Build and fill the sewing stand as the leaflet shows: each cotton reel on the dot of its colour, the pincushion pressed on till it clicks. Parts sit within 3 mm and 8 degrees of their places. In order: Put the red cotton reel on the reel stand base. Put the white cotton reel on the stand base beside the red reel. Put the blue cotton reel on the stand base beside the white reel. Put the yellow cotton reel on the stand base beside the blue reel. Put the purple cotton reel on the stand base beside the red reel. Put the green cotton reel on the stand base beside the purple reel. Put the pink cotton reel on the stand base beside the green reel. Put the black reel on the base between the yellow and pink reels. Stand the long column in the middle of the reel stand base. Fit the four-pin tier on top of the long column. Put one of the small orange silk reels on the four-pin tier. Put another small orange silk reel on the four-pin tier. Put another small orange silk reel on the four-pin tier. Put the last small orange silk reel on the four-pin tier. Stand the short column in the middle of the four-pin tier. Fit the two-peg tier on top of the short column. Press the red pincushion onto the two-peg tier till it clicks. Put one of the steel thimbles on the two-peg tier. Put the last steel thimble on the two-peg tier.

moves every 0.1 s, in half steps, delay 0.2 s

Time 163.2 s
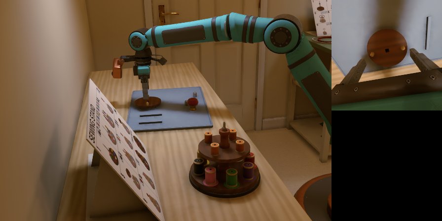C523 R466634620500600500502500400110

R507518496
R507528496
R505530497
R504526498
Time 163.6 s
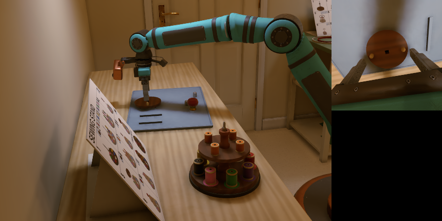C523 R467637620500600500502500400110

R502518499
R502510499
R504502498502502499478
hold
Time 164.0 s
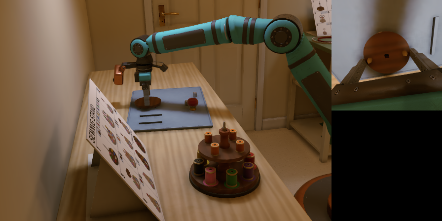C523 R467642620500600500502500400110

hold
R503496501
R502492499
R504478495
R509458484
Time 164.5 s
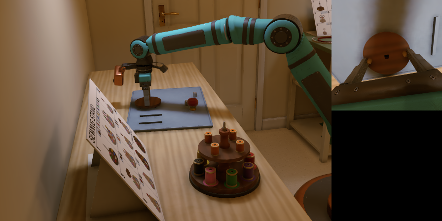C523 R467642620501600501501501400098

R521442455
R534434423501498502500
R545434397
R551438387498496501500
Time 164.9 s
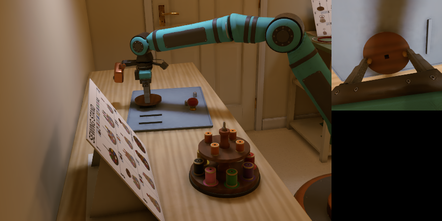C523 R468637617501600501501501400098

R553444383
R553448382497496499500
R553450379
R555452378500496500500
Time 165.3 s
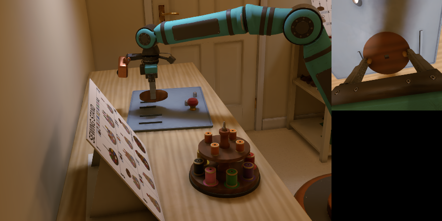C523 R476627599500600501503501400098

R555454378
R555456378500496500500
R554458376
R555460378497496499500
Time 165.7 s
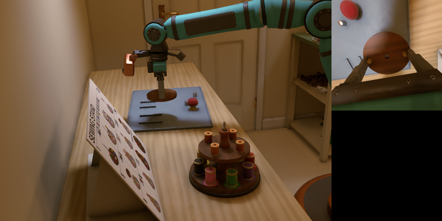C523 R485619578500600501505501400098

R555460378
R555460378
R556462375500498500500
R556462375500496500500
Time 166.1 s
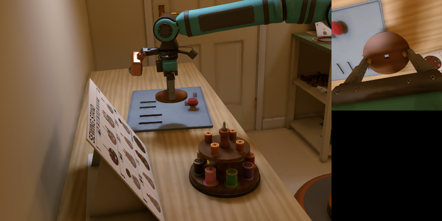C523 R494612556500600501507501400098

R556462375
R556464375497496499500
R556466375
R555468373499496498500
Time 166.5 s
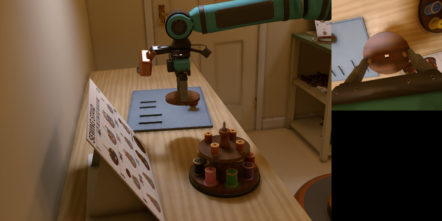C523 R504606535500600501509501400098

R555470373
R555472373500496500500
R556474375
R558476374
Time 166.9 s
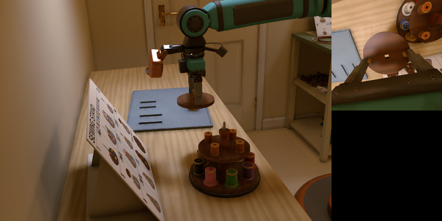C523 R513601513500600501511501401098

R555482373497498499500
R552490380
R542502405
R531512434
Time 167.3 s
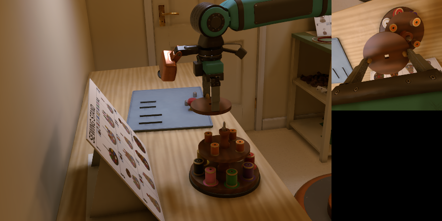C523 R523598491500600501512501401098

R516512466
hold
hold
hold
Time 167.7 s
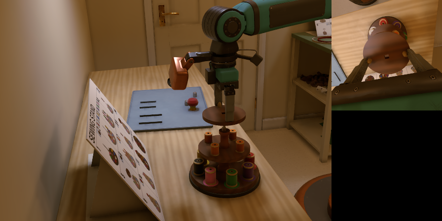C523 R529599478500600501513501401098

R500500500
R501506502
R501514502
R501518502
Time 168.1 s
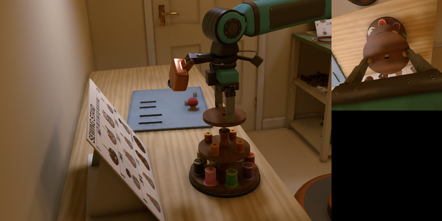C523 R529600477500600500513500401098

R503520501
R503522501
R503522501
R503522501
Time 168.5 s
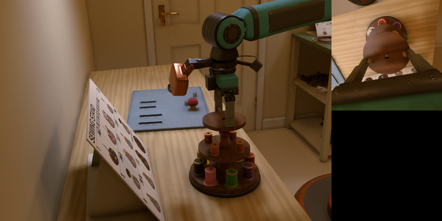C523 R529603477500600500513500401098

R500520500
R502518499
R503512501
R503506501
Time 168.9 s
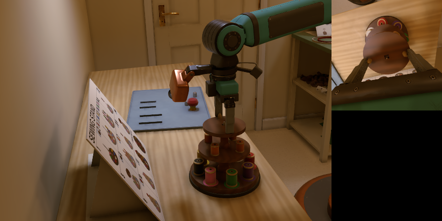C523 R529607477500600500513500401098

hold
hold
R500500500500500500512
hold
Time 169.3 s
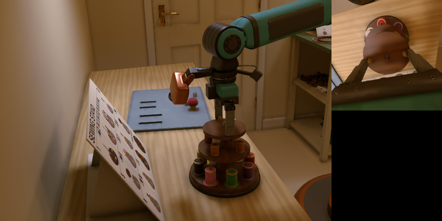C523 R529609477500600500513500401098

R503498501
hold
R503492501
R501474502
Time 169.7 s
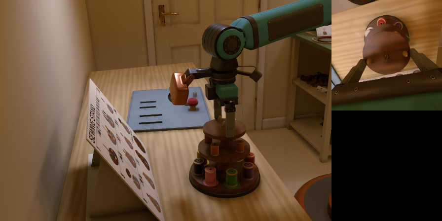C523 R529609477500600500513500401110

R500456509
R499444537500502500500
R495448568500504500500
R491464602500510500500
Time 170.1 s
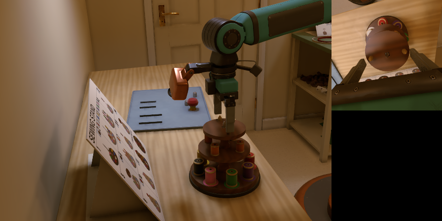C523 R529604478500600500513500401110

R487482620500514500460
R486498632502516499460
R487506634502516499460
R488512635503516501477
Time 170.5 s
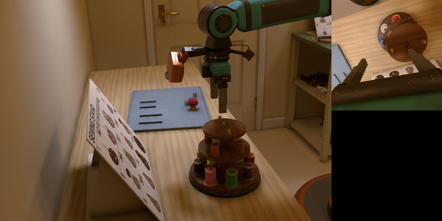C523 R526599495500600500507500400093

R487516634501518502500
R489522633501518502500
R489526633501518502500
R489528633503516501500
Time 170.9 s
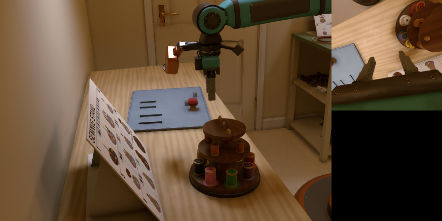C523 R524601519500600500496500400059

R486528632503516501500
R486530632503516501500
R488532631502518499500
R490534630502518499500
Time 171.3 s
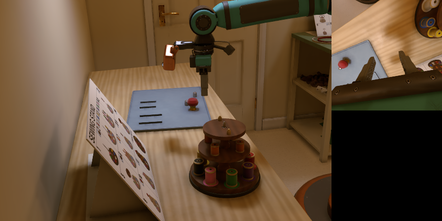C523 R521606542500600500486500401059

R487538629502516499500
R487540629503516501500
R488542626503516501500
R488546626501518502500
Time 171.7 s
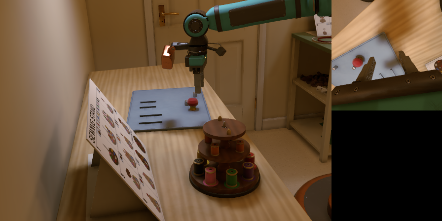C523 R519613564501600499476500403059

R489548624501516502500
R488554622503516501500
R490556609503512501500
R492554583503508501500
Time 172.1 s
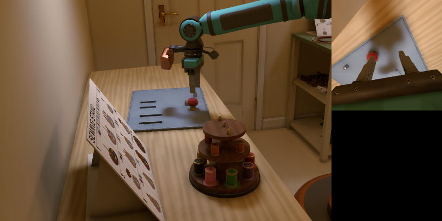C523 R516621586500600499466499406059

R495544555
R499526528
hold
hold
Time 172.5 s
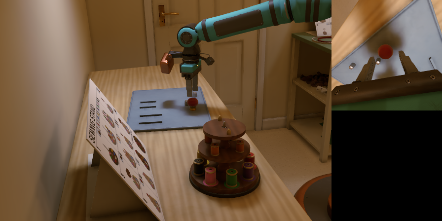C523 R515630600500600500462500408059

R502498499
hold
R502500499
R504508498
R504520498
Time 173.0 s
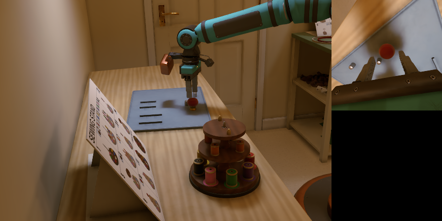C523 R514631601500600500462500408059

R504534498
R502540499
R502540499500502500500
R502534499
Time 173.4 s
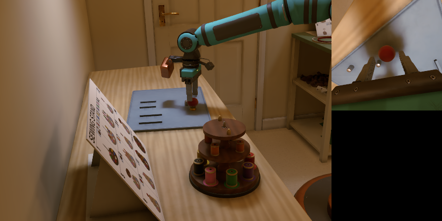C523 R515635601500600500462500407059

R502526499
R502516499
hold
R504502498500500500473
